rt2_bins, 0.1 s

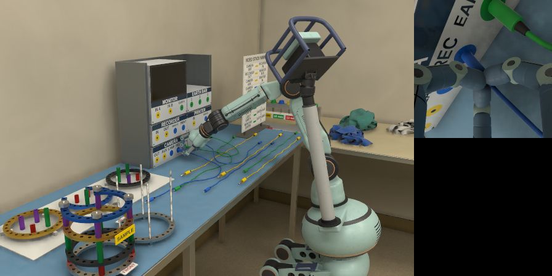R 597 177 33, 73 1 -68, -68 0 -73, 1, tips 0 -5 129, 9 4 133, -9 4 133. Base. Camera -363 1648 606, 47 -84 -28, -87 -49 0

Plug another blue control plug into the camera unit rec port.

0 128 128 128 128 128 128 255 128 126 130 131 129 131 125 130 131 128 128 128
